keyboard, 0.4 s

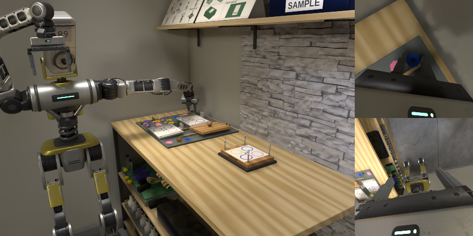R -472 120 1055, 0 100 0, -89 0 -46, 110. L 82 527 1908, 14 87 48, 95 1 -30, 37. Base. Camera 571, -1 29 96, 100 4 0

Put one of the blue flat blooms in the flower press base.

L> a5 r38 s20 x2
